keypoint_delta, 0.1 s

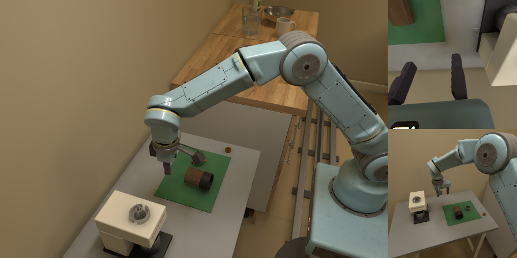R -72 622 553, 0 100 -1, -19 -1 -98, 58. Base. Camera 813, 0 65 76, 100 0 0

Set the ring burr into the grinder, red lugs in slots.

R520526541495499502506500501 B500500500
